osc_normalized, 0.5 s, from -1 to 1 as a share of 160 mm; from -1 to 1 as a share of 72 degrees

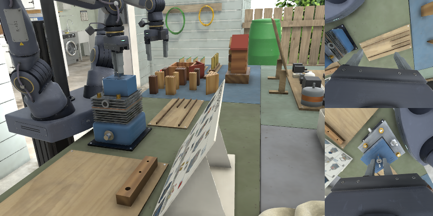R 326 -35 274, 0 0 -100, -90 45 0, 22. L 326 263 274, 0 0 -100, 30 96 0, 92. Base. Camera 926 -806 462, -45 82 -34, 88 47 -5

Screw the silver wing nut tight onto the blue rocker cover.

[-0.005, 0.003, -0.001, 0.000, -0.005, -0.012, 0.99, 0.000, 0.000, 0.000, 0.000, 0.000, 0.000, -0.68, 0.000, 0.000, 0.000]
